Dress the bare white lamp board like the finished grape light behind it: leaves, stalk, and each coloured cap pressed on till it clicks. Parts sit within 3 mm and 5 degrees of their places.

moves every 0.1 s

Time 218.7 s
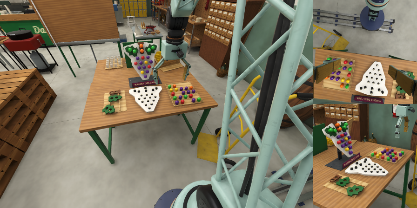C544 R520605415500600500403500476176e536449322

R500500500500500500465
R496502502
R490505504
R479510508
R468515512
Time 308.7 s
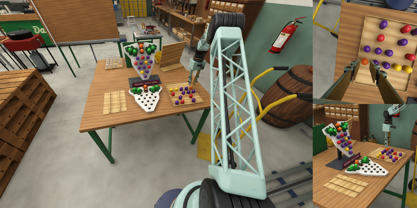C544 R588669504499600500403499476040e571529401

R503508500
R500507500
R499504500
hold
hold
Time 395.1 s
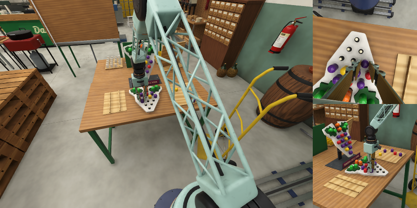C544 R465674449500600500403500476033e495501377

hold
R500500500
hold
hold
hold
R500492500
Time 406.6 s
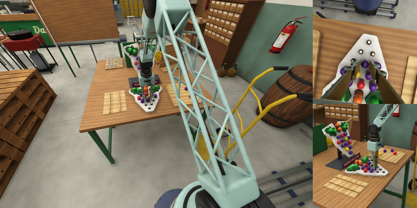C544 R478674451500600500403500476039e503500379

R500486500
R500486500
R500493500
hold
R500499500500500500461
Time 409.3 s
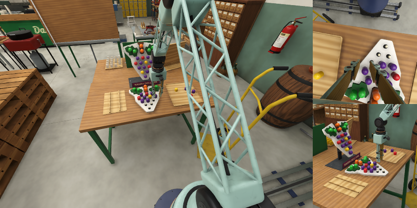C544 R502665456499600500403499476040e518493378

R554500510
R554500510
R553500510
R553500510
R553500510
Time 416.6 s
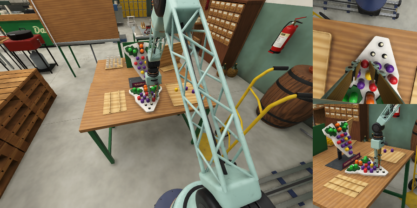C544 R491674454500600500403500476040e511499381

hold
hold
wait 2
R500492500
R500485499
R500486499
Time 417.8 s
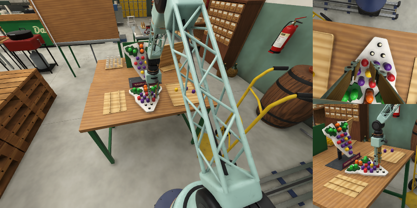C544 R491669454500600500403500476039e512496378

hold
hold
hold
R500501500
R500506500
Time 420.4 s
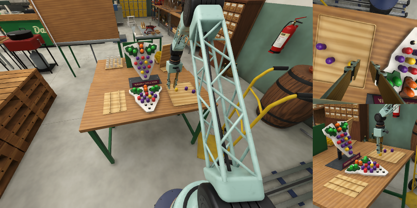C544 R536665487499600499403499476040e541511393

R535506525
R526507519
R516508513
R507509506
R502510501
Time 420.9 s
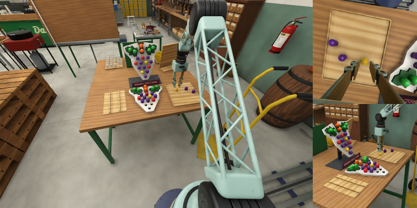C544 R548669496499600499403499476040e548519398

R500507500
R499503500
R499501500
hold
hold
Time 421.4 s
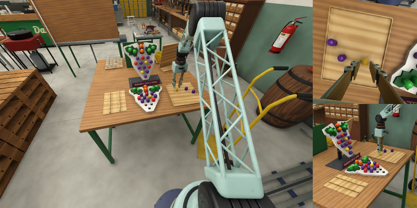C544 R548671496500600500403500476040e548520399

hold
R500506500
R500512500
R500516500
R500514500
R500509500
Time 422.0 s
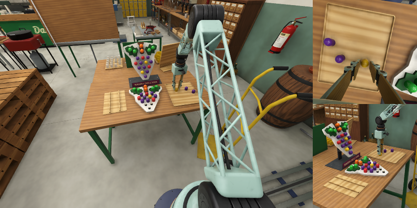C544 R548676496500600500403500476040e548523400

R500505500
hold
R500500500500500500460
hold
hold
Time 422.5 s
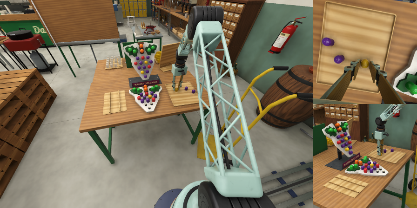C544 R548678496500600500403500476039e548523401

hold
hold
hold
hold
hold
R500489500
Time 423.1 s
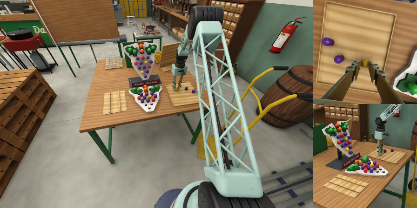C544 R548678496500600500403500476033e548523401

R499478499
R494471495
R487473491
R477475483
R468478476
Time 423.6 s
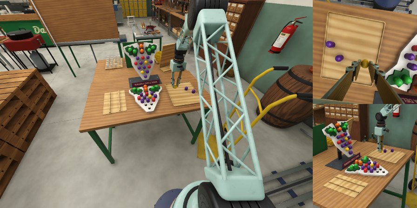C544 R543665492500600501403500476033e544513395

R461485471
R457490468
R456495467
R457498467
R457500467
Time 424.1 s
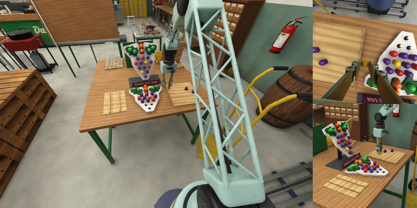C544 R522660476501600501403501476033e531499385

R457501467
R456500467
R457500468
R456500467
R456500467
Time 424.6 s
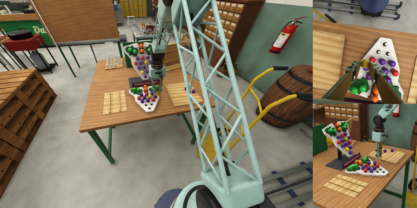C544 R499660458501600501403501476033e518492376

R457501467
R458502468
R461503470
R465504474
R474506481
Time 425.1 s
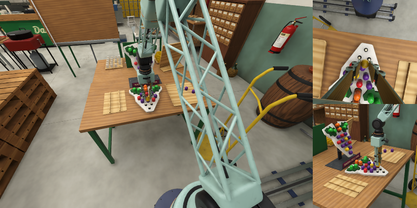C544 R477662441501600501403501476033e504488369

R483507488
R492509495
R498509499
R501506500
R501504500
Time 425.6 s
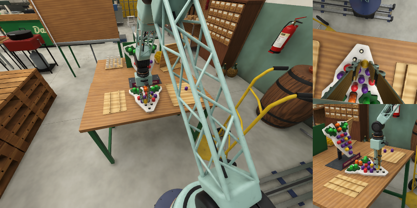C544 R474665439500600500403500476033e501490369

hold
hold
hold
R500507500
R500515500
R500520500
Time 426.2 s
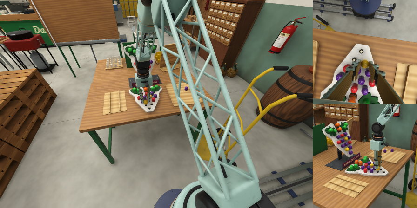C544 R474669439500600500403500476033e501492371

R500517500
R500512500
R500506500501500500510
R500501500501500500506
hold
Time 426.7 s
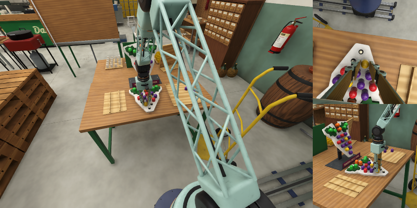C544 R474674439500600500403500476043e500495373

hold
hold
hold
R500492500
R500486500
R500486500
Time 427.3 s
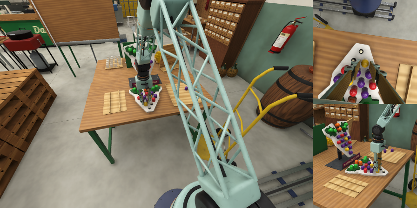C544 R474671439500600501403500476039e500493372

R500494500
R500499500499500500500
hold
hold
R500501500500500500461
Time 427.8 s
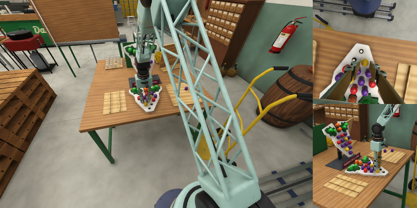C544 R474669439500600500403500476039e501492371

hold
hold
hold
hold
hold
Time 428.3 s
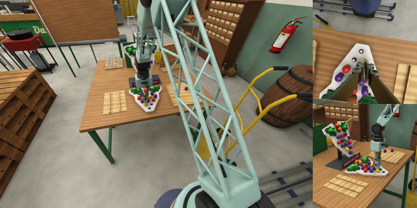C544 R474670439500600500403500476000e501492371

R500501500
R500506500
R500511500
R500513500
R500516500
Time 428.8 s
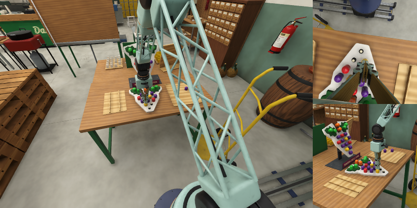C544 R474671439500600500403500476000e500493372

R500517500
hold
hold
R500503500
R501491500500500500534
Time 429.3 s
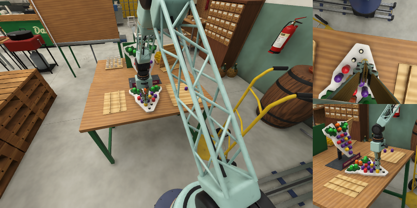C544 R474671439500600500403500476000e500493372

R507487503
R514487508
R525493516
R535494522
R544495526
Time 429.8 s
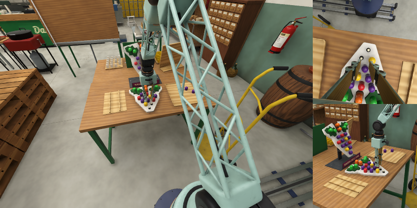C544 R483666445500600500403500476040e508491373

R546498529
R547499528
R547500529
R548501529
R548501529
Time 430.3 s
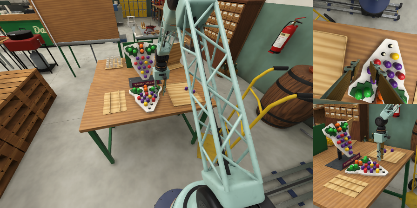C544 R505665458499600499403499476040e523495380

R547500529
R547500528
R548501529
R547500528
R548500529
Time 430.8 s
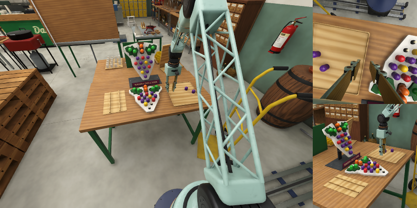C544 R532665475499600499403499476040e539502388

R547500529
R547501529
R547502529
R548501529
R547502528
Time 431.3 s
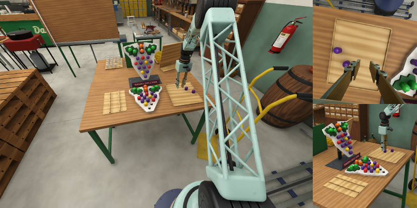C544 R557665490499600499403499476040e553513395

R543504526
R538507523
R527508517
R518509511
R508509506
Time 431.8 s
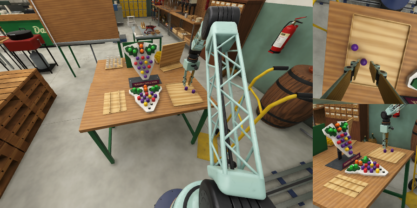C544 R574668500499600499403499476040e563524400

R502509502
R499506500
R499504500
hold
hold
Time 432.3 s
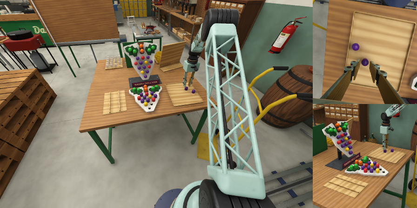C544 R575671501500600500403500476040e563526401

hold
R500506500
R500512500
R500516500
R499514500
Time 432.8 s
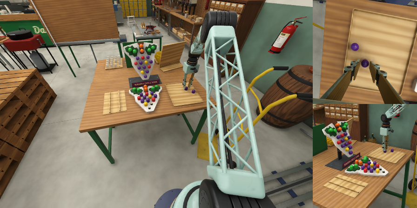C544 R575675501500600500403500476040e564528402

R500509500
R500504500
hold
R500500500500500500460
hold
